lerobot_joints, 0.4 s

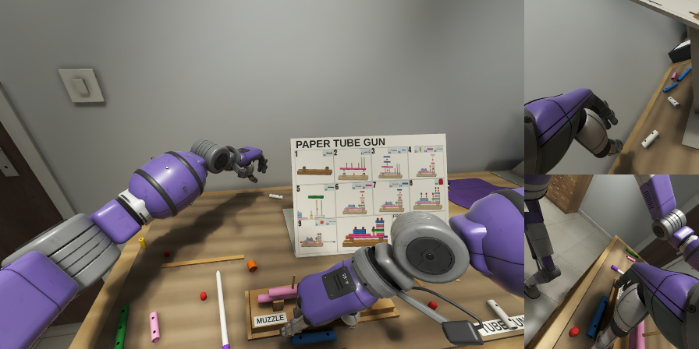R joints 139 48 -124 127 111 -33 -46, 372 -58 61, 10 3 -99, -23 97 0, 70, tips 15 -12 123, 15 103 125, 6 44 75, -10 40 66. L joints 96 26 -54 66 52 -40 8, 762 99 121, 38 -18 -91, -82 38 -42, 27, tips 15 -26 124, 23 -68 126, 6 -68 125, -10 -40 66. Torso joints 372. Base. Head 7 30. Camera 193 12 456, 86 11 -50, 13 -99 0
{"right_j1.pos": 139.4, "right_j2.pos": 48.2, "right_j3.pos": -124.3, "right_j4.pos": 126.7, "right_j5.pos": 111.4, "right_j6.pos": -33.1, "right_j7.pos": -45.9, "right_grip.pos": 73, "right_thumb_x.pos": 15.1, "right_thumb_y.pos": -12.3, "right_thumb_z.pos": 122.9, "right_index_x.pos": 15.3, "right_index_y.pos": 102.5, "right_index_z.pos": 124.8, "right_middle_x.pos": 6.0, "right_middle_y.pos": 43.6, "right_middle_z.pos": 74.8, "right_ring_x.pos": -9.9, "right_ring_y.pos": 40.2, "right_ring_z.pos": 66.0, "left_j1.pos": 96.0, "left_j2.pos": 25.7, "left_j3.pos": -53.7, "left_j4.pos": 66.0, "left_j5.pos": 52.3, "left_j6.pos": -40.1, "left_j7.pos": 7.6, "left_grip.pos": 28, "left_thumb_x.pos": 15.2, "left_thumb_y.pos": -26.0, "left_thumb_z.pos": 124.5, "left_index_x.pos": 23.4, "left_index_y.pos": -67.9, "left_index_z.pos": 125.6, "left_middle_x.pos": 6.5, "left_middle_y.pos": -67.9, "left_middle_z.pos": 125.4, "left_ring_x.pos": -9.9, "left_ring_y.pos": -40.3, "left_ring_z.pos": 65.9, "t1.pos": 372.1, "forward.pos": 0.0, "left.pos": 0.0, "turn_left.pos": 0.0, "pan.pos": 7.4, "tilt.pos": 30.3}

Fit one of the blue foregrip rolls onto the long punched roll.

{"right_j1.pos": 138.3, "right_j2.pos": 48.1, "right_j3.pos": -124.7, "right_j4.pos": 126.4, "right_j5.pos": 110.4, "right_j6.pos": -32.4, "right_j7.pos": -46.1, "right_grip.pos": 62, "right_thumb_x.pos": 15.1, "right_thumb_y.pos": -2.1, "right_thumb_z.pos": 125.5, "right_index_x.pos": 15.3, "right_index_y.pos": 97.6, "right_index_z.pos": 126.4, "right_middle_x.pos": 6.0, "right_middle_y.pos": 43.5, "right_middle_z.pos": 73.3, "right_ring_x.pos": -10.5, "right_ring_y.pos": 40.7, "right_ring_z.pos": 65.5, "left_j1.pos": 96.0, "left_j2.pos": 25.7, "left_j3.pos": -53.7, "left_j4.pos": 66.0, "left_j5.pos": 52.3, "left_j6.pos": -40.1, "left_j7.pos": 7.6, "left_grip.pos": 28, "left_thumb_x.pos": 15.2, "left_thumb_y.pos": -25.6, "left_thumb_z.pos": 124.7, "left_index_x.pos": 23.3, "left_index_y.pos": -68.0, "left_index_z.pos": 125.6, "left_middle_x.pos": 6.4, "left_middle_y.pos": -67.3, "left_middle_z.pos": 125.4, "left_ring_x.pos": -9.9, "left_ring_y.pos": -40.5, "left_ring_z.pos": 65.7, "t1.pos": 372.1, "forward.pos": -0.2, "left.pos": 0.0, "turn_left.pos": 0.0, "pan.pos": 7.4, "tilt.pos": 30.3}
